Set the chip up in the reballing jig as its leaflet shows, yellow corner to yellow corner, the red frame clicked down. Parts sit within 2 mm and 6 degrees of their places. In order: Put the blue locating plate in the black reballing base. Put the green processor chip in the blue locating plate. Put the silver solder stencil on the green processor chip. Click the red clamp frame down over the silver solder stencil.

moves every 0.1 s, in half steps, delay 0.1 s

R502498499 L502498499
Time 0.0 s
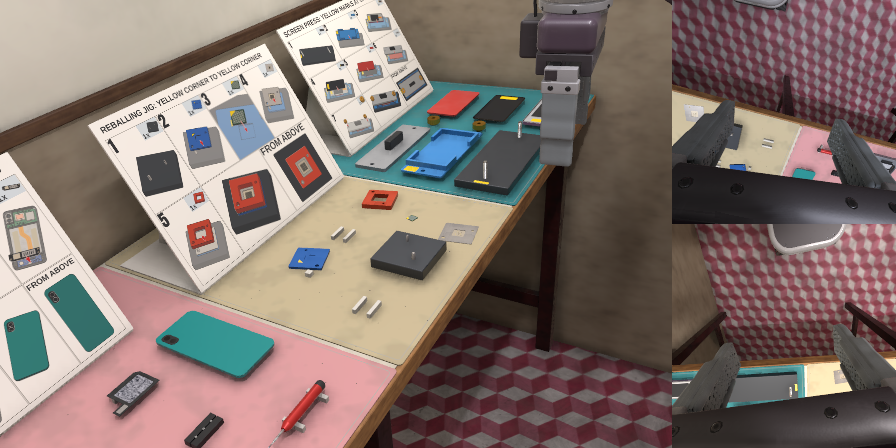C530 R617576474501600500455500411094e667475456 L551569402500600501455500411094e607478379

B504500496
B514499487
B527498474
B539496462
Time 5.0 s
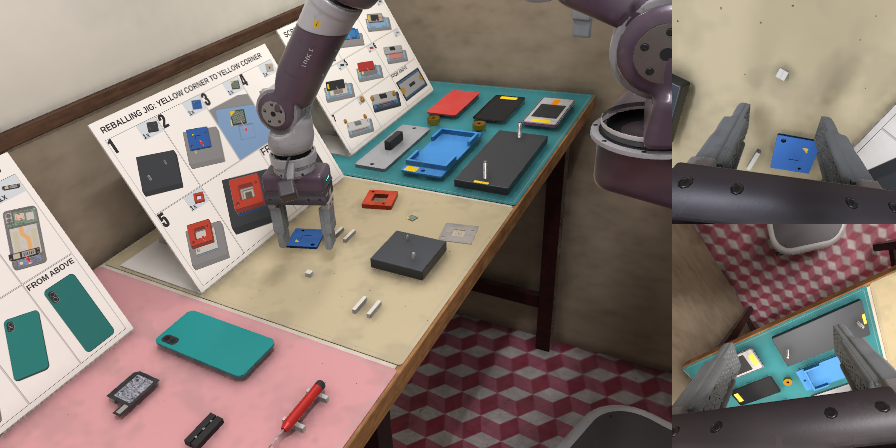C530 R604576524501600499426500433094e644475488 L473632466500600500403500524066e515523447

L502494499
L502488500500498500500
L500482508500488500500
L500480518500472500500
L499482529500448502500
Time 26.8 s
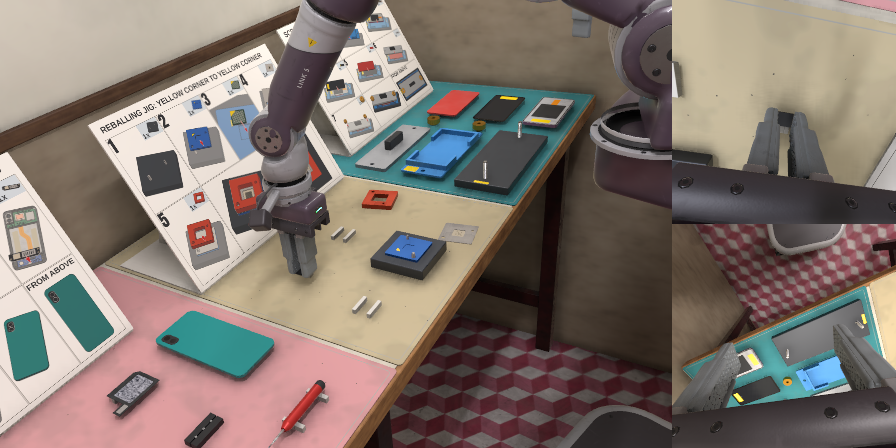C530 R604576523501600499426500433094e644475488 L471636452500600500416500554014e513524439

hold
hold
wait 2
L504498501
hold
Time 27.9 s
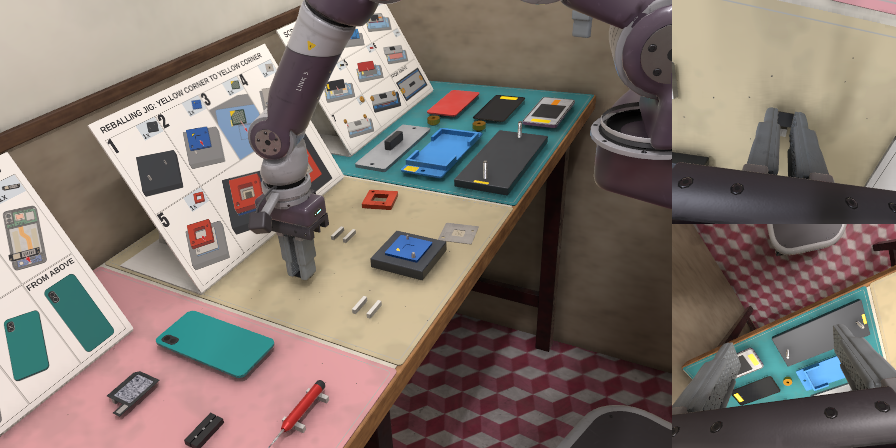C530 R604576523501600499426500433094e644475488 L471636452500600500416500554014e512525439

L511506515
L508506508
L505506503
hold
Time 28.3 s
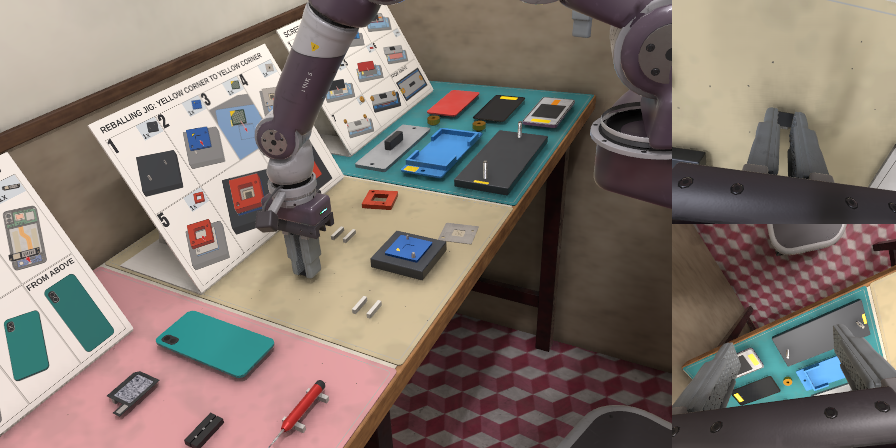C530 R604576524501600499426500433094e644475488 L473638455500600500416500554014e513526441

hold
hold
L502498500500500500504
hold
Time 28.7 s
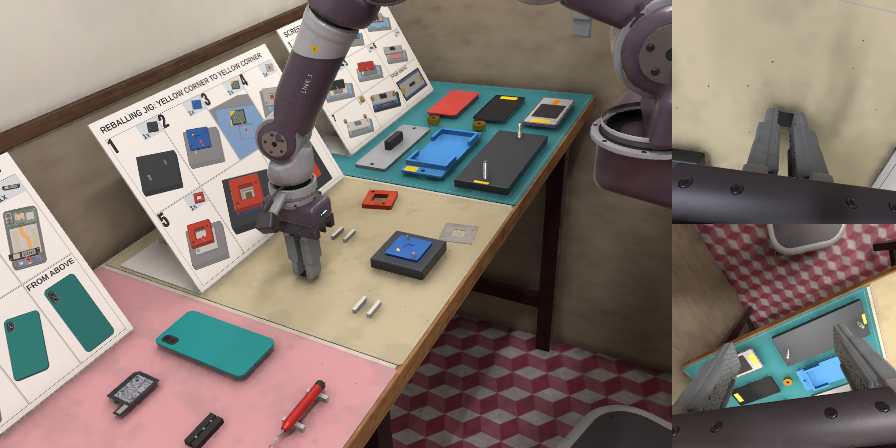C530 R604576524501600499426500433094e644475488 L473639455500600500416500554016e513526441

L502496500
L502492499
L504488501
L508488508
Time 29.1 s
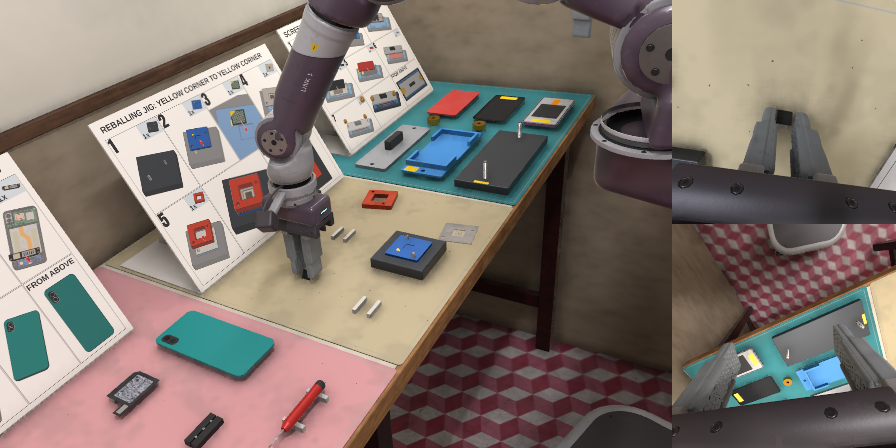C530 R604576524501600499426500433094e644475488 L473638455500600500416500554018e513526441

L511490515
L512496517
L511500515500500500489
L508502508
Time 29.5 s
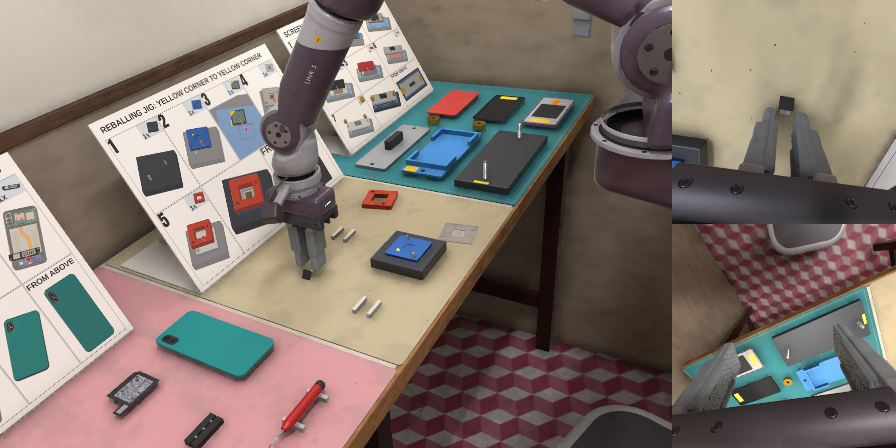C530 R604576524501600499426500433094e644475488 L475637458500600500416500554018e514524443

L505502503
L504500501
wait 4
L500500498
L501504496
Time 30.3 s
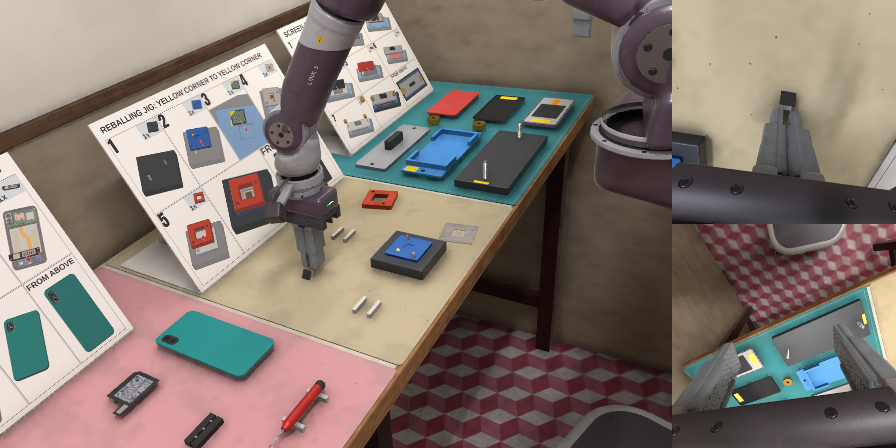C530 R604576524501600499426500433094e644475488 L475637459500600500416500554005e514525444

L499502496
L498498493
L498496493
L498494491
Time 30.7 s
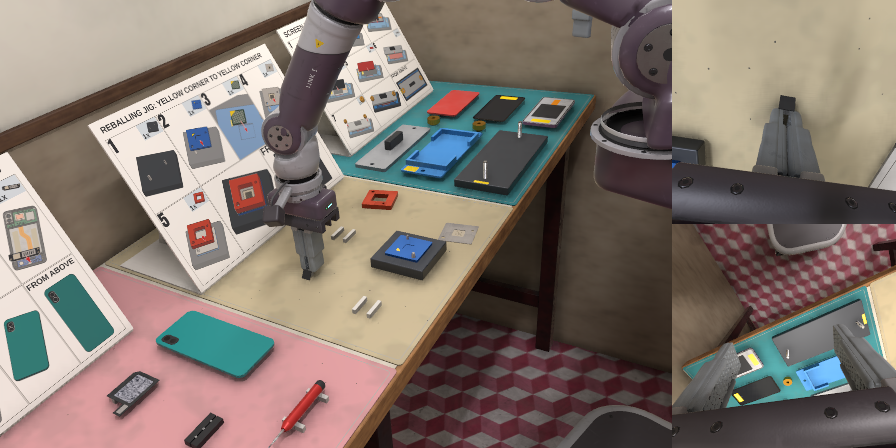C530 R604576524501600499426500433094e644475488 L475638458500600500416500554005e514525443

L496494491
L495496488
L493494486
L492490484500500502516
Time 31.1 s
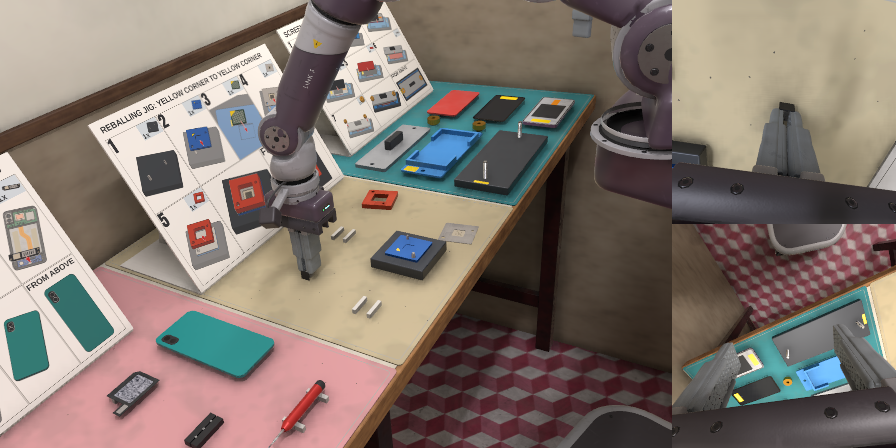C530 R604576524501600499426500433094e644475488 L474638456500600500416500554005e513525442

L493490486
L497492489
L498494491
hold
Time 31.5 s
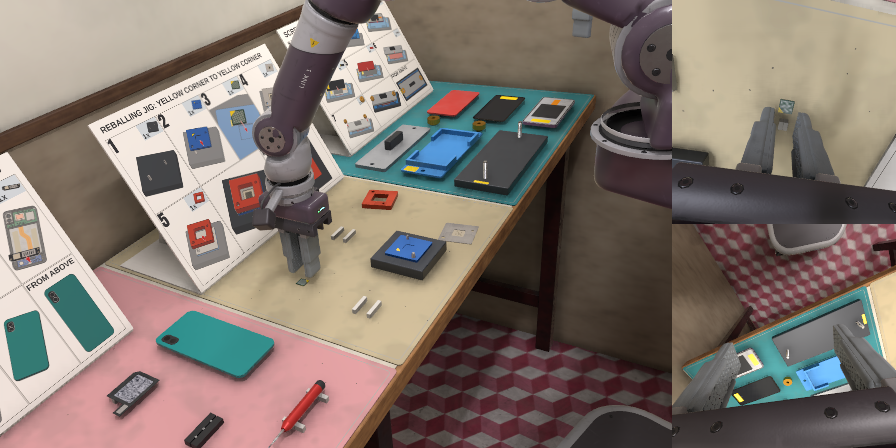C530 R604576524501600499426500433094e644475488 L472636453500600500416500554021e513524440

L502498500
hold
hold
hold
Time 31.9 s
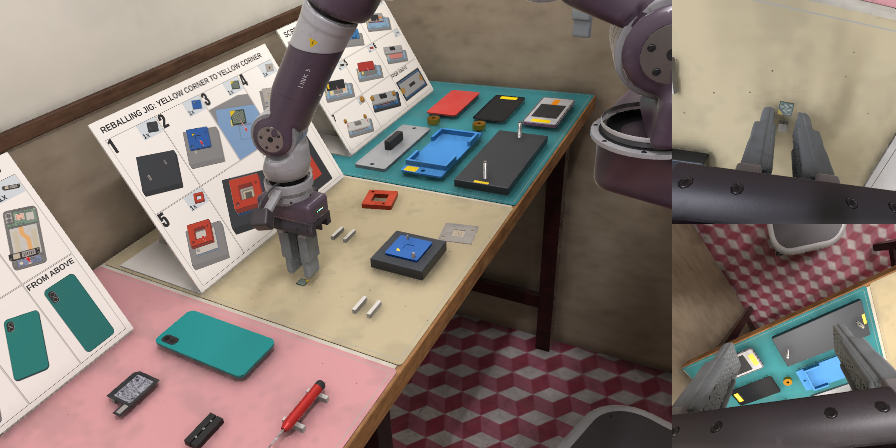C530 R604576524501600499426500433094e644475488 L472636453500600500416500554021e513524440

L498506493
L492516490
L496518493
L501514496
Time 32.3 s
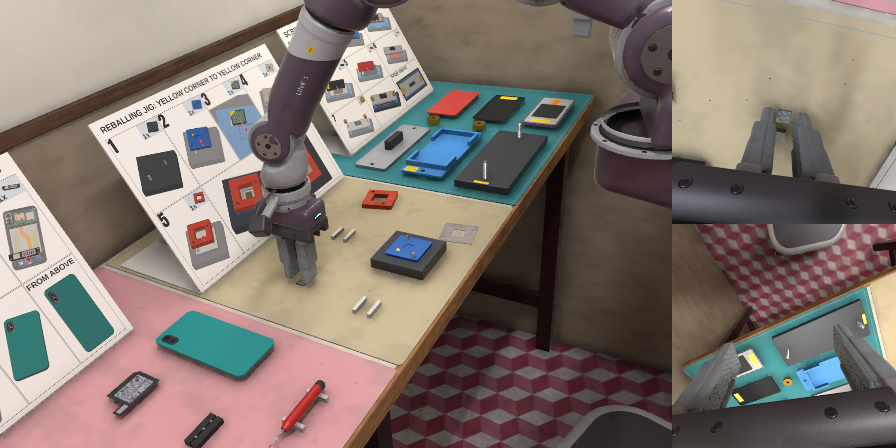C530 R604576524501600499426500433094e644475488 L470638452500600500416500554021e512526439

L502508499500500500500
L502506500500500500496
hold
L504502499
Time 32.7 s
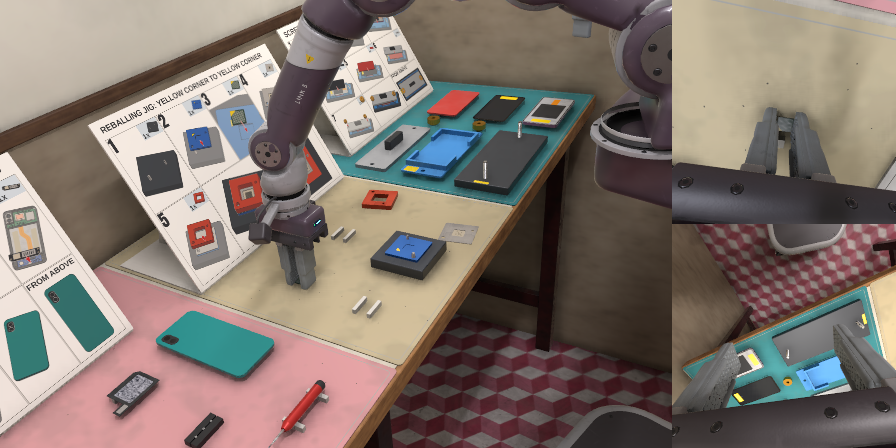C530 R604576524501600499426500433094e644475488 L470640452500600500416500554017e511529439

hold
hold
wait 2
L504502499500500500496
hold
